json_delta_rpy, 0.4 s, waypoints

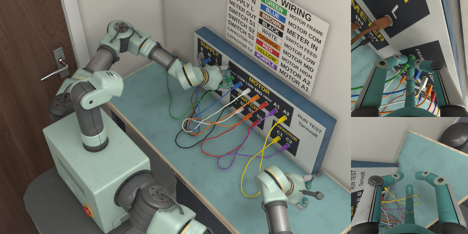R 488 -371 199, 64 -6 -77, -76 6 -64, 29, tips 0 -23 146, 20 12 146, -20 11 146. L 659 147 193, 83 0 -56, 56 0 83, 9, tips 0 7 141, 14 -5 145, -14 -5 145. Base. Camera -261 -752 1411, 40 54 -75, 78 -62 -3

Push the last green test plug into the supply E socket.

{"right": {"position": {"x": -2.0, "y": 0.0, "z": 1.1}, "rotation": {"roll": 0.0, "pitch": -0.1, "yaw": 0.0}, "thumb": {"thumb_x": 0.0, "thumb_y": -0.2, "thumb_z": 0.1}, "index": {"index_x": 0.0, "index_y": 0.1, "index_z": 0.0}, "middle": {"middle_x": 0.6, "middle_y": -0.1, "middle_z": 0.1}}, "left": {"position": {"x": -56.1, "y": 71.5, "z": 21.2}, "rotation": {"roll": 0.1, "pitch": 0.9, "yaw": 7.3}, "grip": 0.20, "thumb": {"thumb_x": 0.0, "thumb_y": 14.0, "thumb_z": 5.0}, "index": {"index_x": 5.0, "index_y": -6.0, "index_z": 1.0}, "middle": {"middle_x": -5.6, "middle_y": -6.8, "middle_z": 1.6}}, "base": {"forward": -0.3, "left": 0.0, "turn_left": 0.0}}
